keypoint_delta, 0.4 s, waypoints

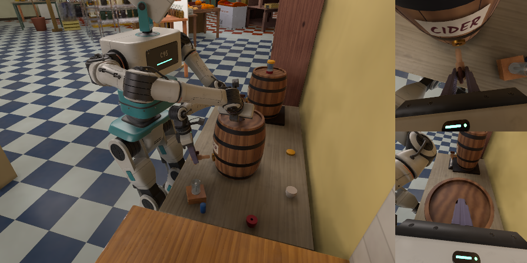R 184 517 902, 29 68 68, 93 -3 -38, 0. L -14 724 883, 27 96 3, 10 0 -99, 23. Base. Camera 787, 0 54 84, 100 1 0

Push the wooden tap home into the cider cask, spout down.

R503518502490506498499507495 L512501493494502526498502479 B500500500
